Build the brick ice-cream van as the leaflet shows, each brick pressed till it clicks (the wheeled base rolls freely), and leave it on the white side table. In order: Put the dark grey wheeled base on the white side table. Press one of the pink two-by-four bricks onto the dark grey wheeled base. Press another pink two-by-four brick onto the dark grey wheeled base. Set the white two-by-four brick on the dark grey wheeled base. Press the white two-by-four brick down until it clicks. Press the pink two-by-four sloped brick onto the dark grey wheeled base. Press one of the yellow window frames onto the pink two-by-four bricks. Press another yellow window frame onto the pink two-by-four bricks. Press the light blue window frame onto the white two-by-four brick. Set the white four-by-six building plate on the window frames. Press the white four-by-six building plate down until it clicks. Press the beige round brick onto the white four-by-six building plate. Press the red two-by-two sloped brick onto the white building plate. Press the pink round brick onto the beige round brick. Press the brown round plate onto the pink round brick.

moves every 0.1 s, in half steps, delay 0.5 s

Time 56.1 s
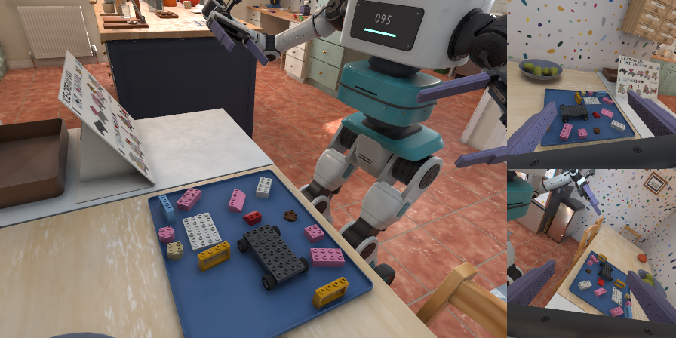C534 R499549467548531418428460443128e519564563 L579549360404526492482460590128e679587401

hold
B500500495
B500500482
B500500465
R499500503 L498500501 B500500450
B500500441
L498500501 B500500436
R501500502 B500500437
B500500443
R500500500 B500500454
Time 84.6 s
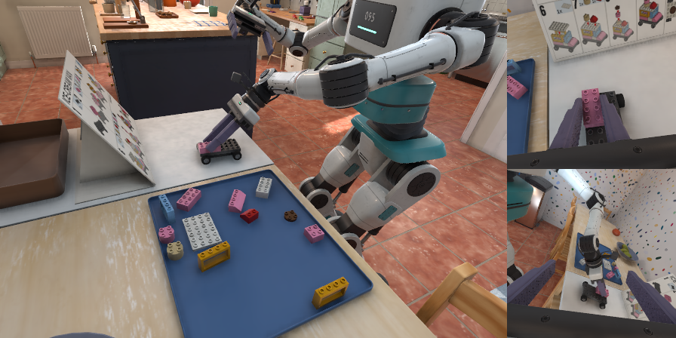C534 R502550508517531406413460471128e554564592 L469611440431569476467500594031e546542391

hold
L500498500
L500480500
L499462498500502500500
L497450483500506500500
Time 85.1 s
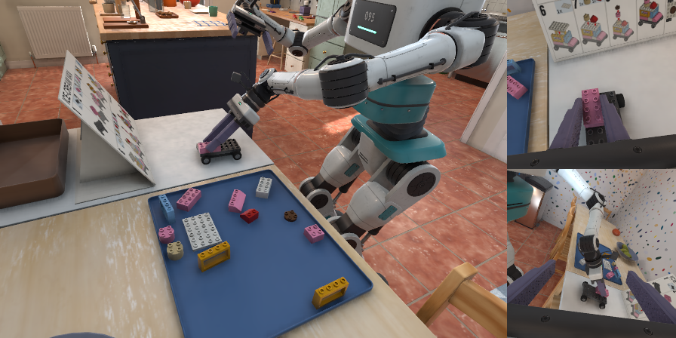C534 R502549508517531407413460471128e554564592 L469611440432569476467500594036e546542391

L495450464500512500500
L490468441501522502500e534462421
L486488422499530503535
L486502418499532503500
L489508423499532503500
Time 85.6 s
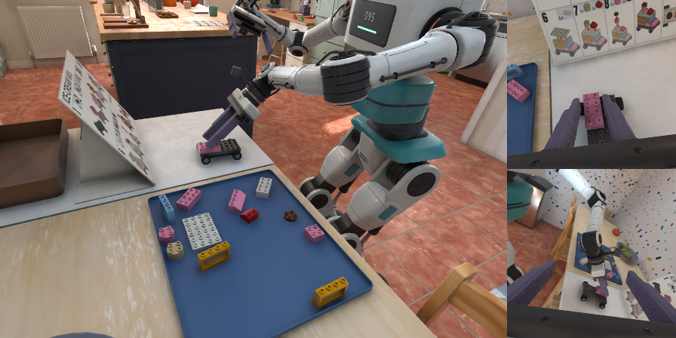C534 R502549508517531406413460471128e554564592 L469605440431569477469500595040e546540390

L491512426499534503500
L490514429501534502500
L491516426501534502500e551478456
L491514426502532503500e539466467
L493512434502526503500
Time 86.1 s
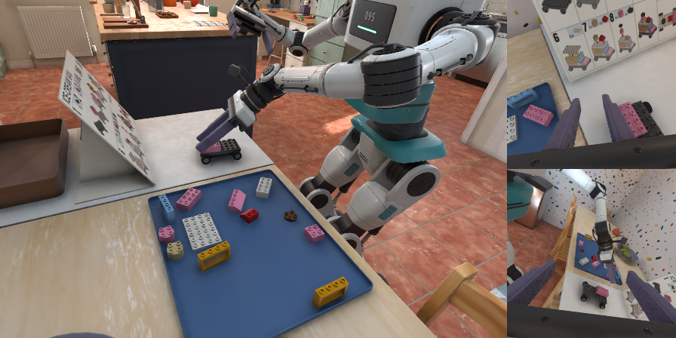C534 R502549508517531406413460471128e554564592 L466600421427568494492500600040e557532369

L496512446501522502500
L493508457500518500500
L493504472500510500500
L493500476499504503500
L497502479e490484511
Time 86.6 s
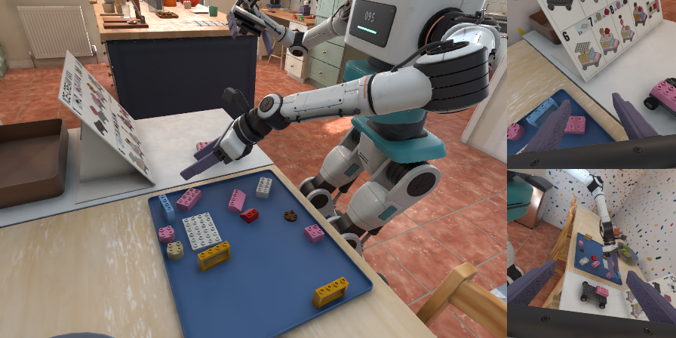C534 R502549508516531406413460471128e554564592 L464603402426566516521500598075e571527355

L499504482500502500500e495498503
L501506490e498500501
L502506496499502498500e500502500
hold
hold
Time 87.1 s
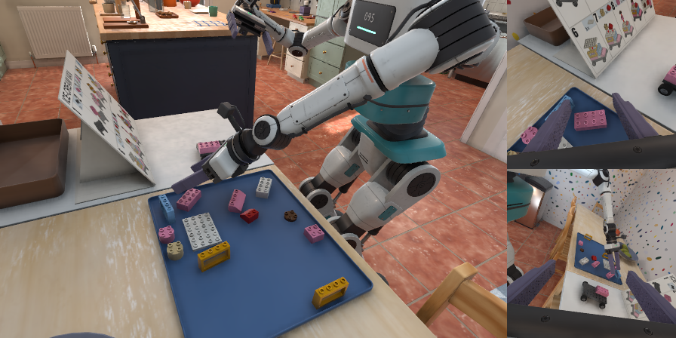C534 R502549508517531407413460471128e554564592 L463605391428564526535500594075e567514359

hold
L500514500
L501528502502498499500
L500536500
L499538498
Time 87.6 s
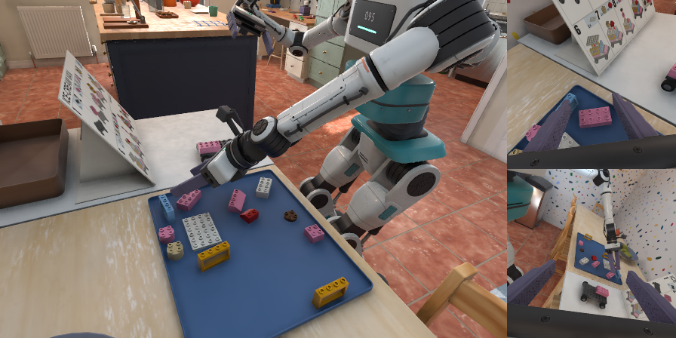C534 R502549508517531406413460471128e554564592 L463606389429565528536500593075e567513359

L500532500
L500522500
L500512500
L500508500
hold
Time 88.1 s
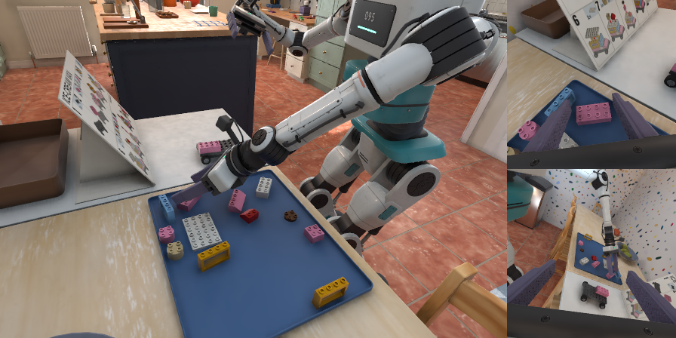C534 R502549508517531407413460471128e554564592 L463612389429565527535499593075e566518359

hold
L500498500501500502460
L500500500500500500460
L502502499500500500460
L499500503500500500460
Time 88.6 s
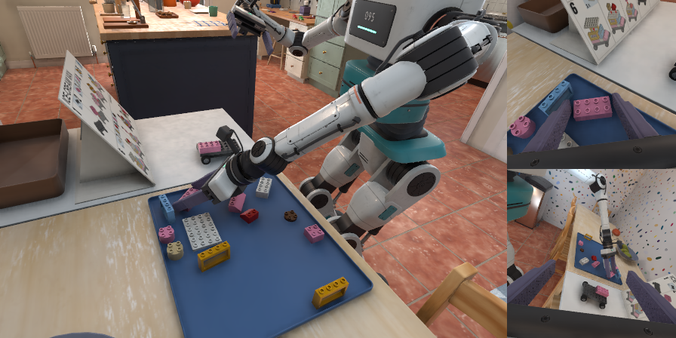C534 R502549508517531407413460471128e554564592 L463617389429565527535500593075e566524359

L500500500500500500490
L500500500500500500490
L502500499500500500490
hold
hold
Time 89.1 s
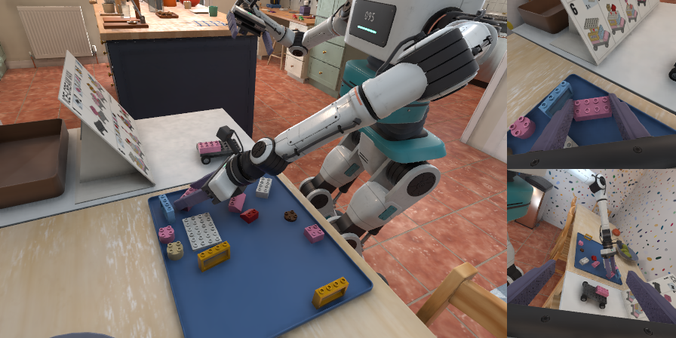C534 R502549508517531407413460471128e554564592 L463617389429564527535499594063e567524359

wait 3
L499480503500502500500
L500462507500504500500
L502452534500514500500
L502452562500524500500e482446525
L505460579499528498500e480460526
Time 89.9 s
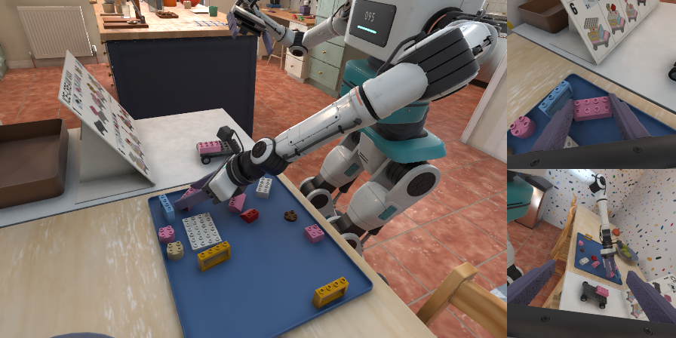C534 R502549508517531407413460471128e554564592 L463617389429564528536499593062e567524359

L506470585499532498500e479474527
L506478585500534500500e479484527
L505480583500536500500e476488530
L506482580500536500500
L508484579502534499500
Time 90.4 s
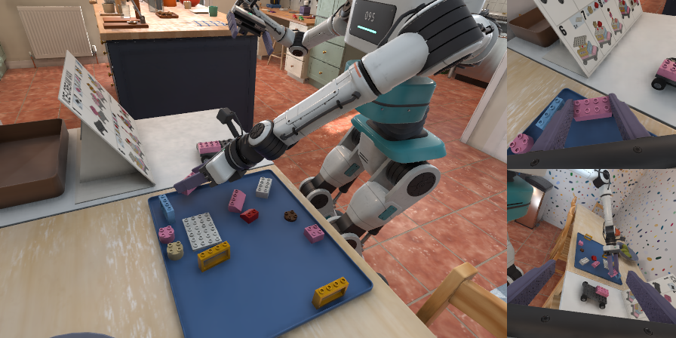C534 R502549508517531407413460471128e554564592 L463608394431564533543500590062e564514361

L509488581503534501500
L508490584501534502500
L507492586500534500500
L508498588500532500500
L507518578501528502500
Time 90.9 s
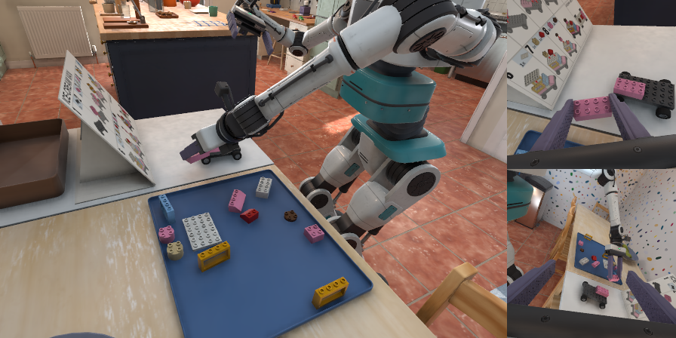C534 R502549508517531407413460471128e554564592 L465600420447565554572500570062e557509370

L505536560501522502500
L503542533500512500500
L502536511
L500520500
hold
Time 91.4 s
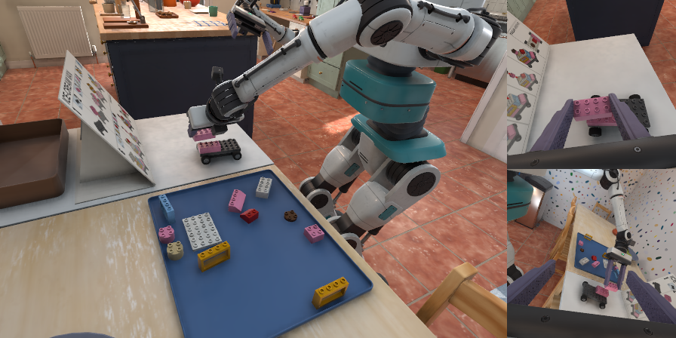C534 R502549508517531407413460471128e554564592 L467598443468565569590499543062e548511383

hold
hold
L501504495
L500506493
L501506495500502500500
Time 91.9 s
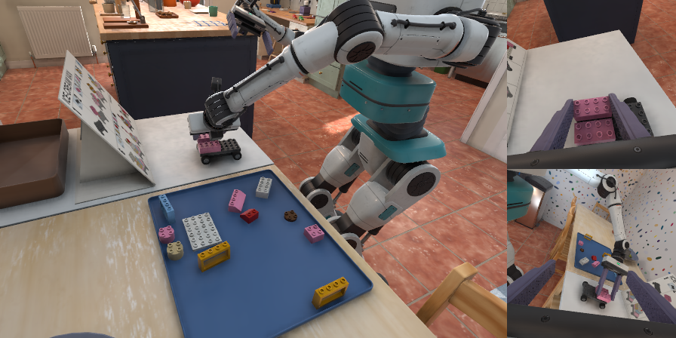C534 R502549508517531407413460471128e554564592 L468607452475565572594500533062e544520390

L501504497
hold
hold
hold
L501502502502500499500
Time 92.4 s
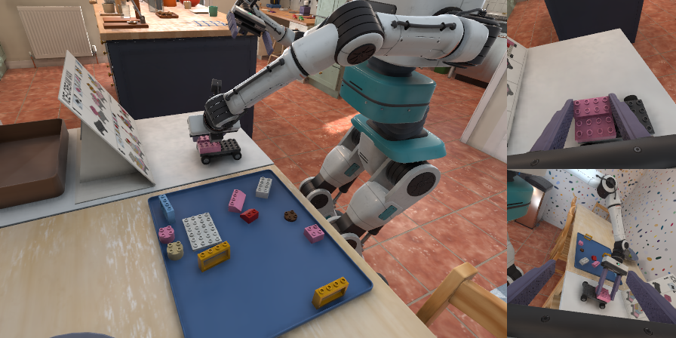C534 R502549508517531407413460471128e554564592 L468608451475565572594500533062e544520389

L501502502502500496500
L500504500
L500506500
L501512497498500501500
L502522496496500500500
L503534493
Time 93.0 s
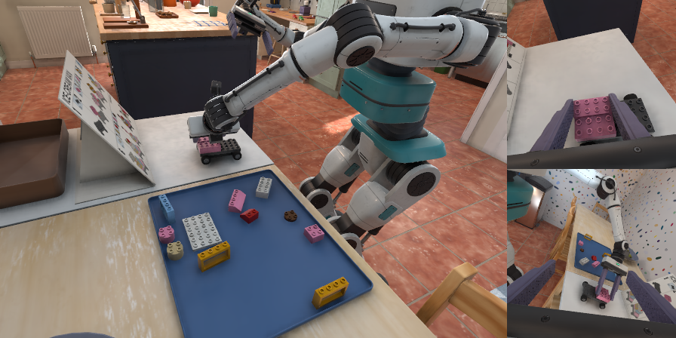C534 R502549508517531407413460471128e554564592 L468609451476564573595499533062e544521390

L507544491495500496500
L509544492494500494500
hold
hold
hold
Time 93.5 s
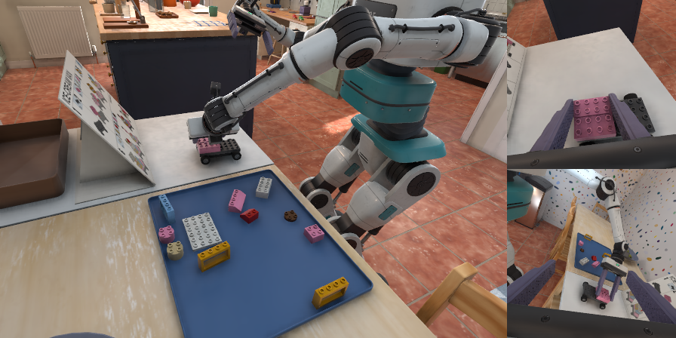C534 R502549508516531407413460471128e554564592 L468609451475564573595499533062e544522390

hold
hold
L507526496495500496500
L503510498497500499500e500500496
L500506500e501502495
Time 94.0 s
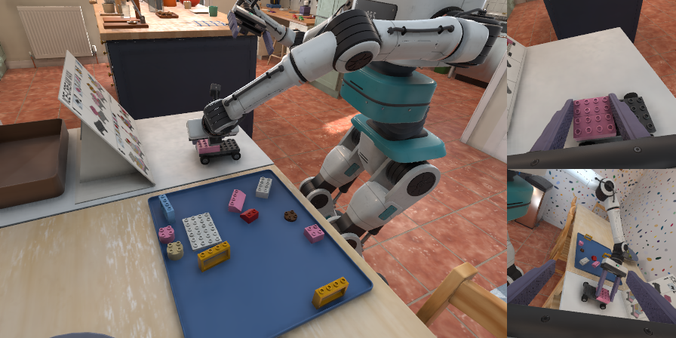C534 R502549508516531406413460471128e554564592 L467610450475564573595500533062e544524390

L500502500499500498510e502500499
hold
hold
hold
L500496500
L500480500
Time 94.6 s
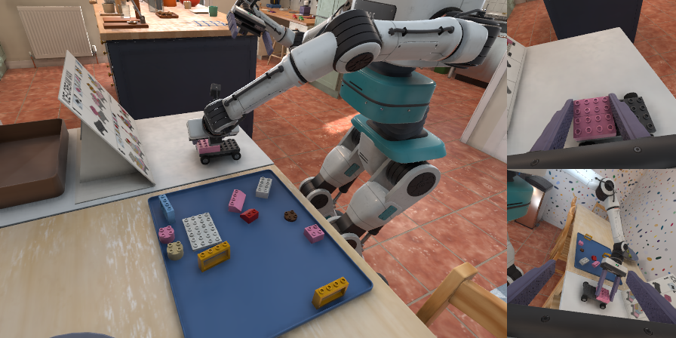C534 R502550508517531407413460471128e554564592 L467610450475564573595500533062e544524389

L501462497
L509448488498494501500
L521446476498486501500
L536466460500476500500
L548490448499470498503
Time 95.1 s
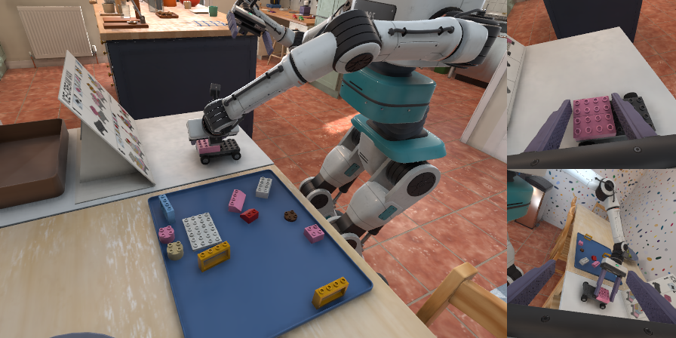C534 R502549508517531407413460471128e554564592 L467610451476564573595499533072e544523389

L551502444499468498500
L548506448499468498500
L544510453499468498500
L542512454499466498500
L541510452499466498500
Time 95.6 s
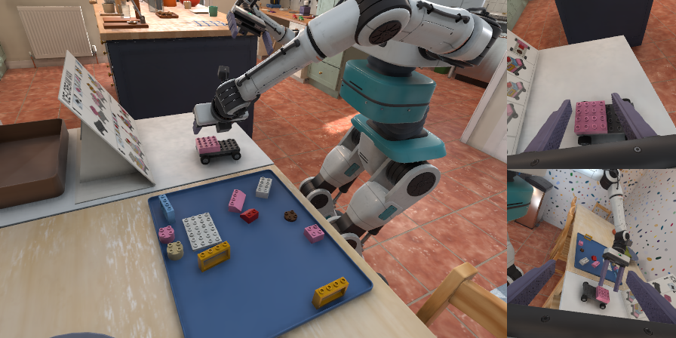C534 R502549508517531406413460471128e554564592 L472598445467565569590500543072e551509380

L542512454499468498500e569546436
L542512454498468497500e578570435
L545514450498466497500e581578445
L545512447499466498500e579574457
Re500500500 L546512445499466498500e578562467
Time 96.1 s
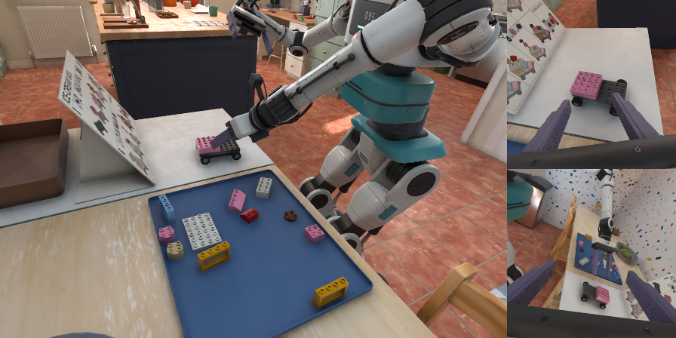C534 R502549508517531406413460471128e554564592 L485600431447566554571500570075e567506362

L548512443499468498500
L549512445500472500500
L542510457500478500500
L530508468500484500500
L516506484
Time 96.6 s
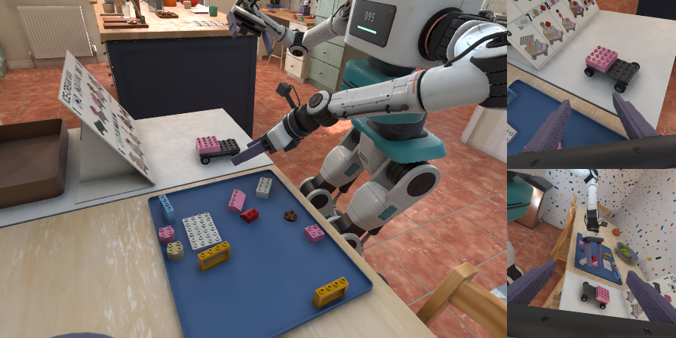C534 R502549508517531406413460471128e554564592 L498603417434568533545500589075e588524346

hold
L500500500
hold
L500502500
L500514500501500497500
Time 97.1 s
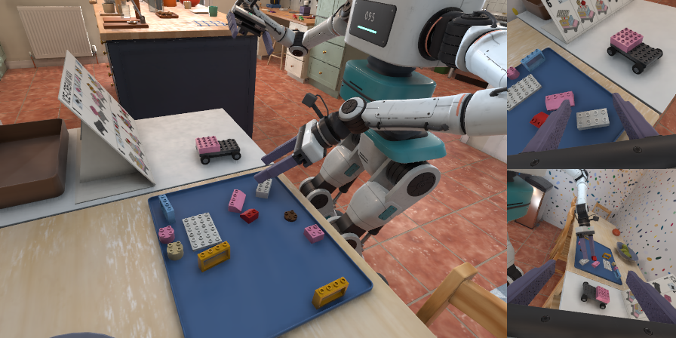C534 R502549508517531406413460471128e554564592 L510606404429568516522500598075e604530342

L500528500
L498534501e499530503
L499534503e514550503
L502532499e522554506
L502526499e520546507
L501520497e515530505
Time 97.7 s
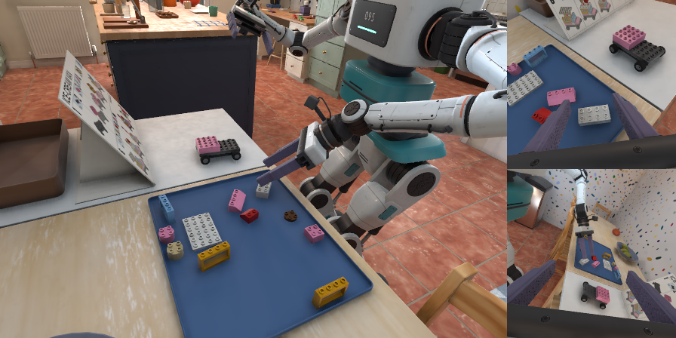C534 R502549508517531407413460471128e554564592 L510607403429569516522500598075e605531342

L499510498e509518504
L500504500
hold
hold
hold
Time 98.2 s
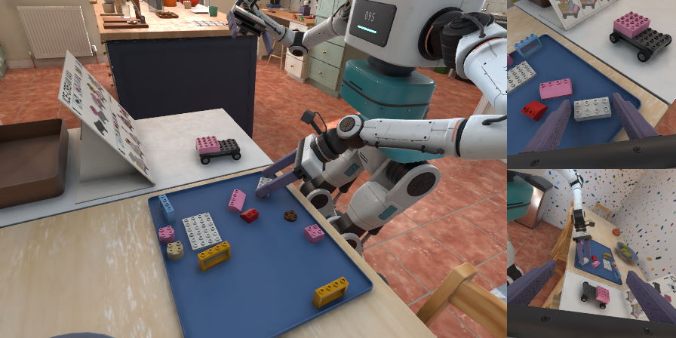C534 R502549508517531407413460471128e554564592 L510616403430569516522499598075e608542343

L500500500500500500460
L500500500500500500460
L500500500500500500460
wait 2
L500500500500500500490
L500500500500500500490
L500500500500500500490
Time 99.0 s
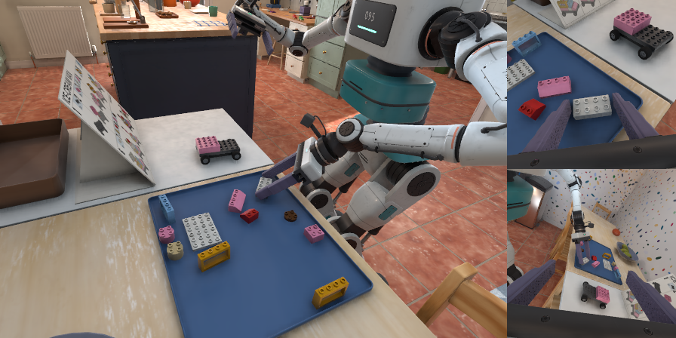C534 R502549508517531407413460471128e554564592 L510617403429569516522500598075e609545344

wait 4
L495482508500496500500
L486464520500492500500
L472460542500486500500
L456462563500480500500
L447466576498474501500e388560555
L445470579498470501500e375556575
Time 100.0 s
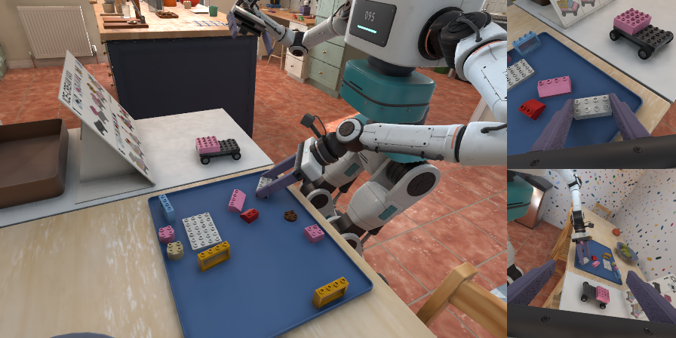C534 R502549508517531407413460471128e554564592 L510617403429569516521500598063e609545344

L445472579500468500500e372542593
L445476579500468500500e377526606
L445480584498468501500e387512614
L448484585498470501500e396488618
L454498579500476500500e416472606
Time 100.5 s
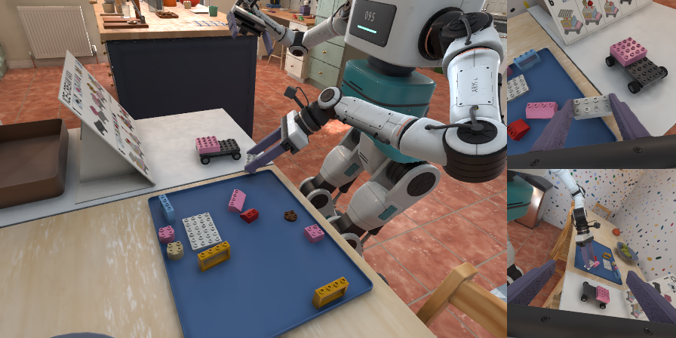C534 R502549508517532407413460471128e554564592 L499607419427569502503500600063e591554351

L460514566500484500500e440470587
L478528537500492500500e468478547
L493536511e488486512
L500526500e498492497
hold
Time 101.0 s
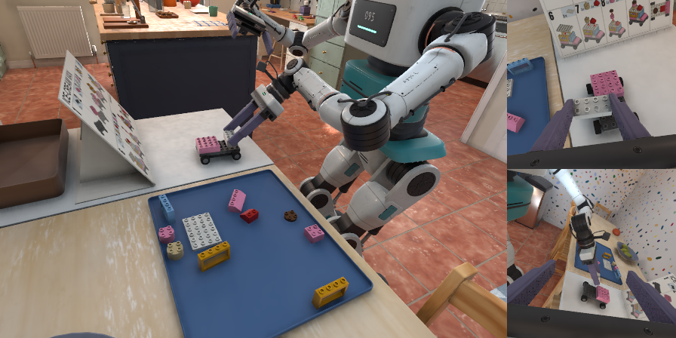C534 R502549508517532407413460471128e554564592 L485602439430569482475500597063e558559381

hold
hold
L497504499503500501500
L495506499e498490497
L496506498e493482500
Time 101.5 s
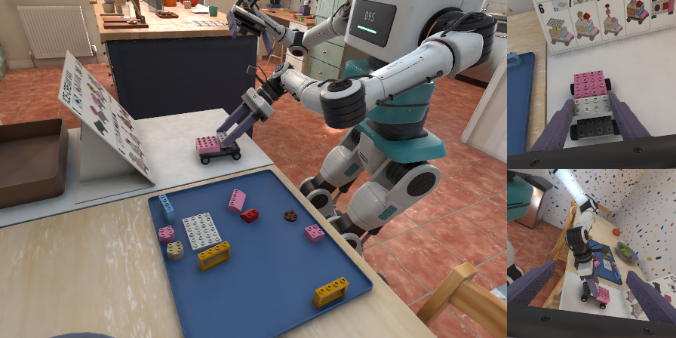C534 R502549508517531407413460471128e554564592 L480608448431568476467500595063e549554393

Le495486499
hold
L500500500
hold
hold
Le497492499
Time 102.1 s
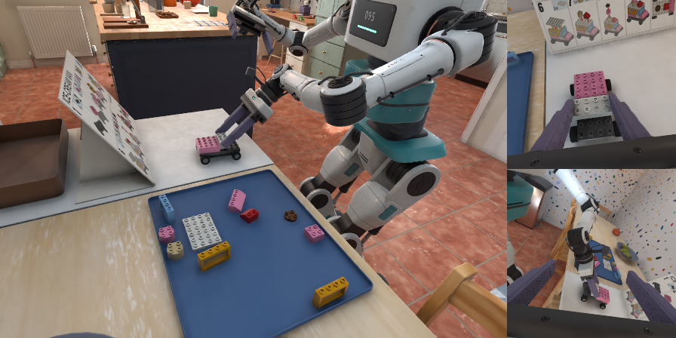C534 R502549508517531407413460471128e554564592 L479609448431568477467499595063e548552392

L501502502503500501500
L501504502e496488500
L500506500e494484501
L502514499498500497500e496492505
L506524499499500494500
L508534498502500492500
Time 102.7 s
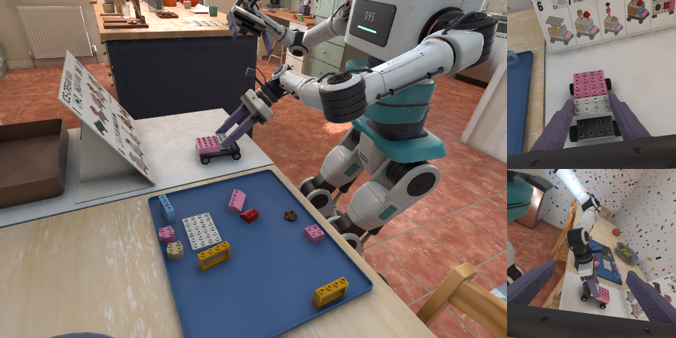C534 R502549508517531407413460471128e554564592 L479609448431568477468499595063e548550392

L510546497503500489500
L510548497
hold
hold
hold
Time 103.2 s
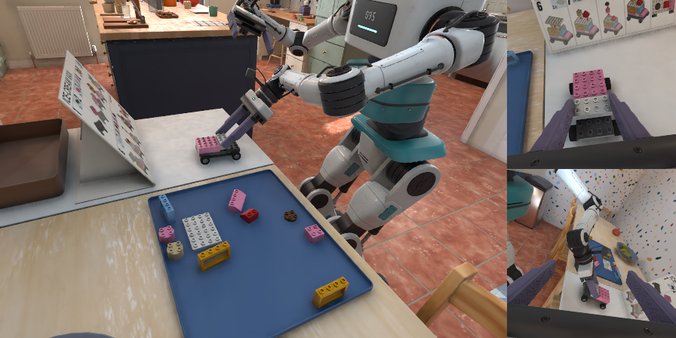C534 R502549508516531406413460471128e554564592 L479609448431568477468500595063e546548393

hold
L505524497501500495500
L502510499501500497500e496488500
L499504498e492480502
L500502500500500500510e494482501
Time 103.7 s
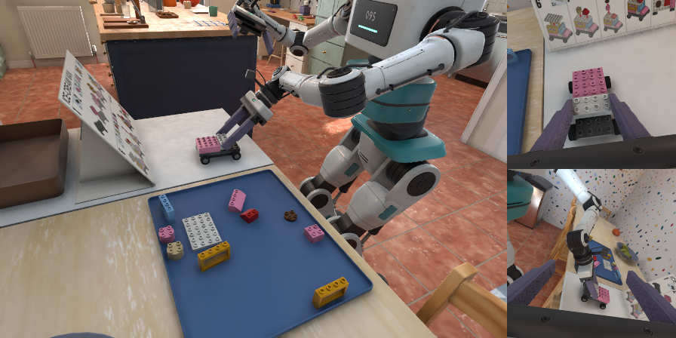C534 R502549508516531406413460471128e554564592 L479610448431569477468500595063e547548393

L500502500500500500509
hold
hold
L500498500
L500482500
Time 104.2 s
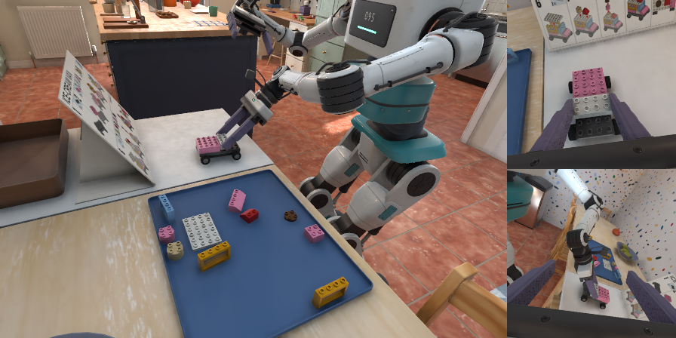C534 R502550508517531406413460471128e554564592 L479610448432569477468499595063e546546393

L500468500
L499468498
L498474497499498503500
L497486499
hold
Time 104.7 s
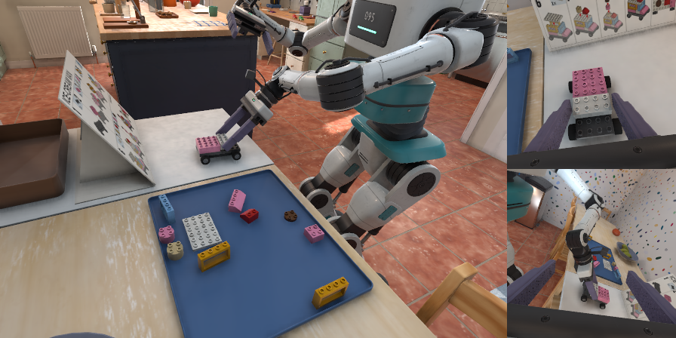C534 R502549508517531407413460471128e554564592 L479610448432569477468499595073e545545394

hold
L502500499500500500460
L502500499500500500460
L499500498500500500460
L499502498500500500469
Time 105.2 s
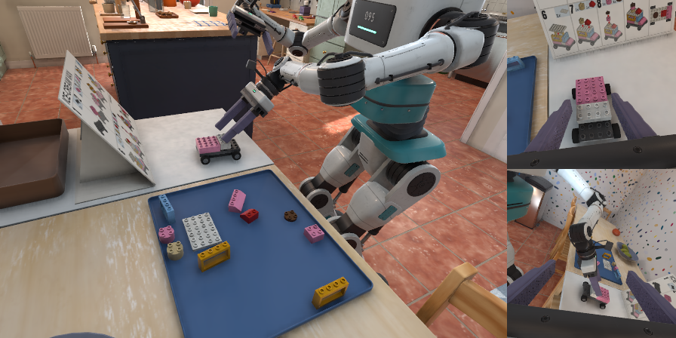C534 R502549508517531407413460471128e554564592 L479604448431568476467499594072e545542393

L500502500
hold
hold
L500508500
L500514500
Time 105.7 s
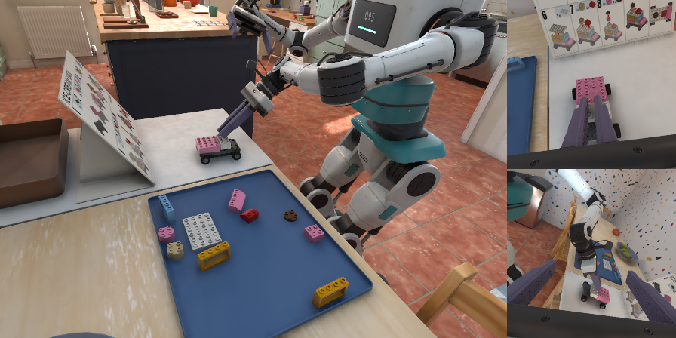C534 R502549508517531407413460471128e554564592 L479603448431568476467499594001e545542393

L503516501499500498500
L503516501500500496500
L504520500
L506528499501502495500
L509536499502502492500
L511544498501500490500
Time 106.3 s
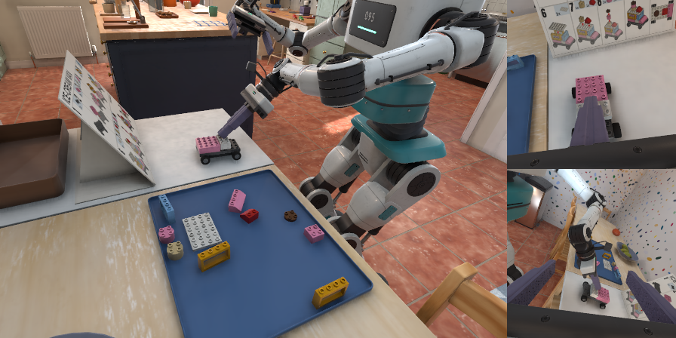C534 R502549508517531407413460471128e554564592 L479605448431568476467499594000e545543393

hold
hold
hold
L508548498
L508550498502500487500
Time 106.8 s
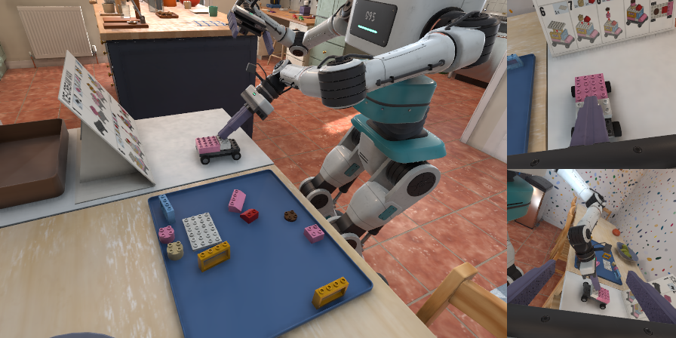C534 R502549508516531406413460471128e554564592 L479606448431568477467499595000e545543393

L510552497
hold
L512554497
hold
hold
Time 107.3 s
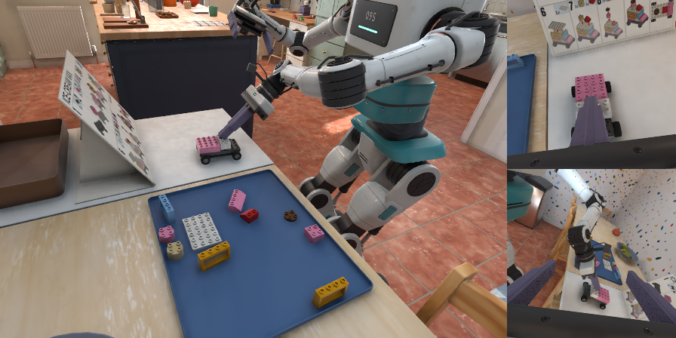C534 R503549508516531406413459471128e554564592 L479606448431568476467500594000e545544393

L510554497
hold
hold
L512558497502500485500
hold
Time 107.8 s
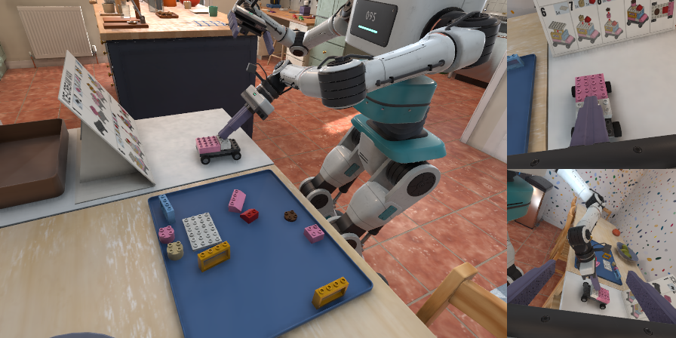C534 R503549508516531406413459471128e554564592 L479606448431568476467500594000e545544393

L512560497
hold
L512562497
hold
hold
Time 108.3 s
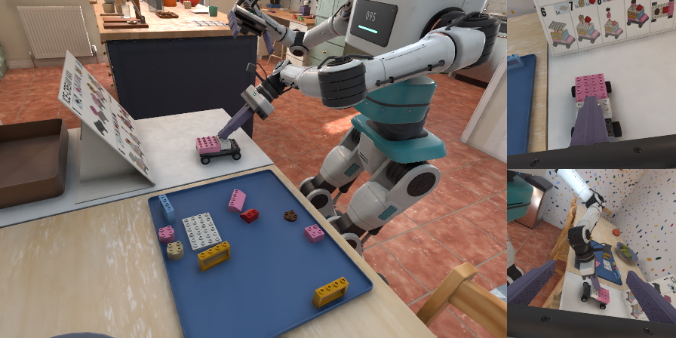C534 R503549508516531406413459471128e554564592 L479606448431568476467500594000e545544394

L506532499502500492500
L502506499501500497500e498494501
L496494498500500500500e497488499
L497488499502500499540
L499486503502500499540
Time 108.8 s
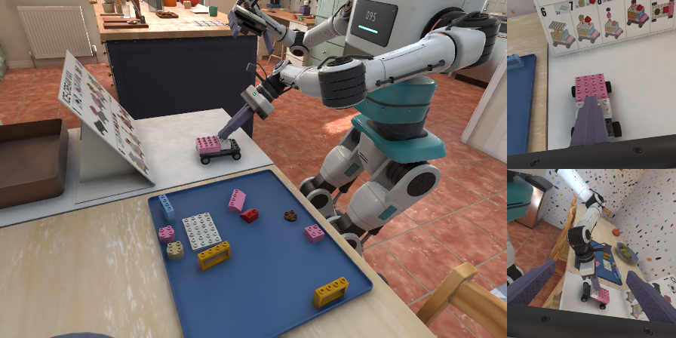C534 R503549508516531406413459471128e554564592 L479606448431568476467500594000e545544394

L499490503501502497540
L498496501501502497540
L500500500500500500540
L500502500500500500537
L500502500500500500500
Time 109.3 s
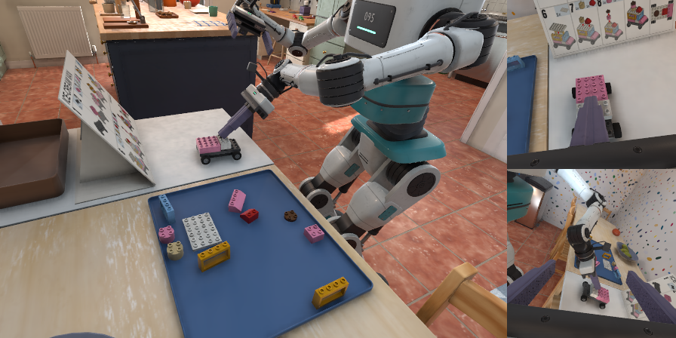C534 R502549508517531407413460471128e553564592 L479604448431568476467500594000e545542393

hold
hold
L503512501
L503520501
L500522500
